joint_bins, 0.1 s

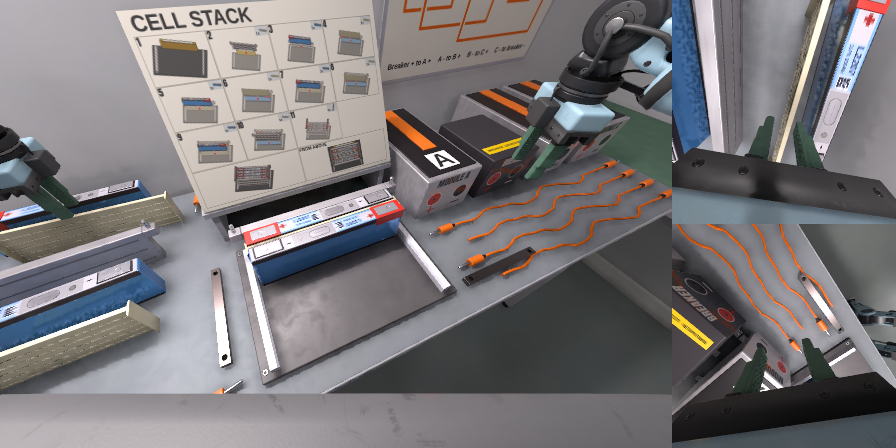R joints 130 51 -95 81 -82 98 -55, 565 -361 188, 1 0 -100, -100 7 -1, 50. L joints 119 67 -90 73 90 -94 -61, 523 547 111, -1 0 -100, 92 38 -1, 28. Torso joints 420. Base. Head 0 50. Camera 184 1 461, 64 0 -77, 0 -100 0

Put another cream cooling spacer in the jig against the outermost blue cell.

128 128 128 128 128 128 128 116 128 128 128 127 128 128 128 65 128 128 132 127 128 128
